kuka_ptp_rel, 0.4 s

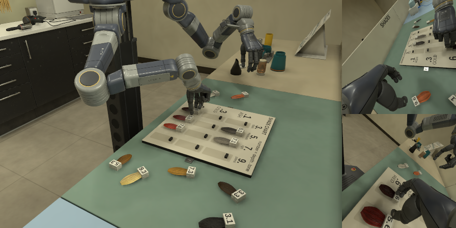R joints 53 60 -92 102 89 -70 -53, 382 -86 44, 0 1 -100, -11 99 1, 40, tips 15 19 125, 23 73 125, 6 74 125, -10 40 65, -21 39 59. L joints 53 48 -52 109 58 -94 -11, 471 200 154, 1 0 -100, -78 63 0, 46, tips 15 -16 124, 24 -77 125, 6 -77 126, -10 -41 66, -22 -39 59. Torso joints 548. Base. Camera 852 -889 524, -52 71 -48, 81 59 -2

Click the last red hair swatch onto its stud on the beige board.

R: PTP_REL {A1 0.39, A2 -2.54, A3 -2.09, A4 -2.68, A5 -1.64, A6 1.43, A7 -2.96}
R: GRIP(40.1)
R: SET_little({little_x -0.4, little_y -0.2, little_z 1.7})
L: PTP_REL {A1 -0.48, A2 0.31, A3 0.00, A4 -0.73, A5 -0.05, A6 0.23, A7 0.00}
